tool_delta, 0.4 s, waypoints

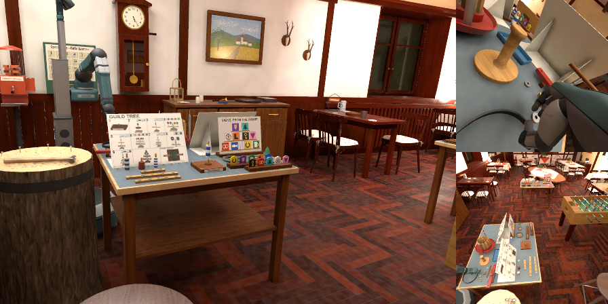R -679 508 2075, 0 100 0, 65 0 -76, 13, tips 17 27 106, 17 66 107, 6 43 74. Base. Camera 1311, 1 25 97, 100 -5 0

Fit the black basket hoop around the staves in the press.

R500502500500500500499t500500500i499500500m500500500 B500500500
